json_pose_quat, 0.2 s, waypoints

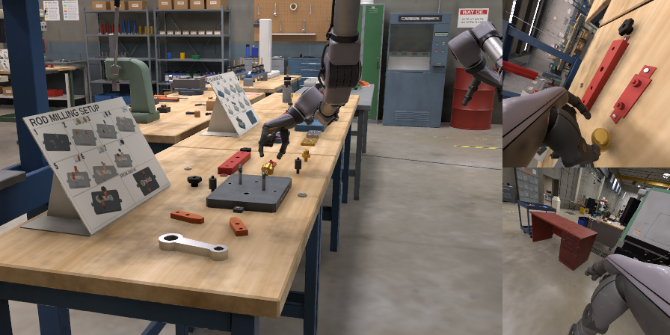R 419 -300 241, 34 -7 -94, -2 -100 7, 96, tips 15 -12 123, 26 105 124, 5 106 125, -16 106 122, -40 102 103. L 420 385 67, -39 21 -90, -34 -94 -8, 28, tips 15 -17 124, 23 -76 125, 5 -44 74, -11 -40 66, -27 -38 59. Base. Camera -1193 472 440, 97 -1 -25, -1 -100 0
{"right": {"position": [0.419, -0.300, 0.241], "rotation": [0.034, 0.985, -0.002, 0.170], "gripper": 0.096, "thumb": [0.015, -0.012, 0.123], "index": [0.026, 0.105, 0.124], "middle": [0.005, 0.106, 0.125], "ring": [-0.016, 0.106, 0.122], "little": [-0.040, 0.102, 0.103]}, "left": {"position": [0.420, 0.385, 0.067], "rotation": [0.075, -0.961, 0.158, 0.214], "gripper": 0.028, "thumb": [0.015, -0.017, 0.124], "index": [0.023, -0.076, 0.125], "middle": [0.005, -0.044, 0.074], "ring": [-0.011, -0.040, 0.066], "little": [-0.027, -0.038, 0.059]}, "base": [0.000, 0.000, 0.000]}

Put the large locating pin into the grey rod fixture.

{"left": {"position": [0.415, 0.387, 0.056], "index": [0.023, -0.077, 0.126]}}
